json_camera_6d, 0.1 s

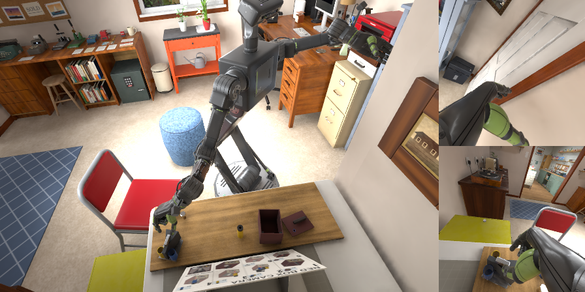R -202 320 844, -2 93 36, -97 -10 20, 20, tips 15 23 125, 15 71 125, 7 44 74, -10 40 66, -21 39 60. L 627 -338 833, 19 81 -56, -96 2 -29, 96, tips 15 12 123, 21 -106 124, 4 -106 125, -13 -107 122, -28 -104 102. Base. Camera 939, -8 -72 -69
{"right": {"position": [-0.202, 0.320, 0.844], "rotation": [-0.225, 0.343, -0.912, -0.974, -0.098, 0.204], "gripper": 0.020, "thumb": [0.015, 0.023, 0.125], "index": [0.015, 0.071, 0.125], "middle": [0.007, 0.044, 0.074], "ring": [-0.010, 0.040, 0.066], "little": [-0.021, 0.039, 0.060]}, "left": {"position": [0.627, -0.338, 0.833], "rotation": [0.220, -0.592, -0.775, -0.957, 0.024, -0.290], "gripper": 0.096, "thumb": [0.015, 0.012, 0.123], "index": [0.021, -0.106, 0.124], "middle": [0.004, -0.106, 0.125], "ring": [-0.013, -0.107, 0.122], "little": [-0.028, -0.104, 0.102]}, "base": [0.000, 0.000, 0.000]}

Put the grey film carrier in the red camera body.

{"right": {"position": [-0.202, 0.321, 0.845], "rotation": [-0.226, 0.342, -0.912, -0.974, -0.100, 0.204], "gripper": 0.020, "thumb": [0.015, 0.024, 0.125], "index": [0.015, 0.072, 0.126], "middle": [0.007, 0.044, 0.074], "ring": [-0.010, 0.040, 0.066], "little": [-0.021, 0.039, 0.060]}, "left": {"position": [0.626, -0.338, 0.833], "rotation": [0.220, -0.593, -0.775, -0.957, 0.024, -0.290], "gripper": 0.096, "thumb": [0.015, 0.012, 0.123], "index": [0.021, -0.106, 0.124], "middle": [0.004, -0.106, 0.125], "ring": [-0.013, -0.107, 0.122], "little": [-0.028, -0.104, 0.102]}, "base": [0.000, 0.000, 0.000]}
